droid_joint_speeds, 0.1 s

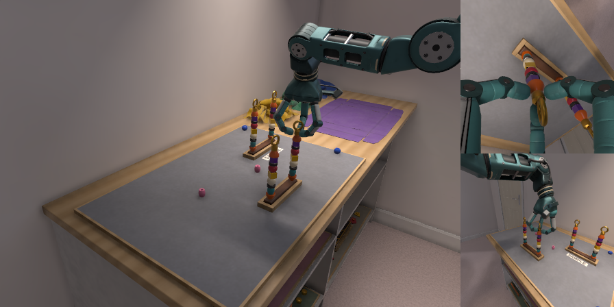R joints 0 39 54 -27 -87 -102, 590 -21 168, -4 21 -98, -20 96 21, 20, tips 0 -18 136, 16 9 136, -16 9 136. Torso joints 836. Base. Camera 259 738 510, 52 -73 -44, -81 -59 2

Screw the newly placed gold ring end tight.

[0.00, -0.20, 0.39, 0.21, 0.36, -1.10, 0.87, 0.000, 0.000, 0.000, 0.000, 0.000, 0.000, 0.000, 0.000, 0.000, 0.000, 0.000, 0.000, 0.00]
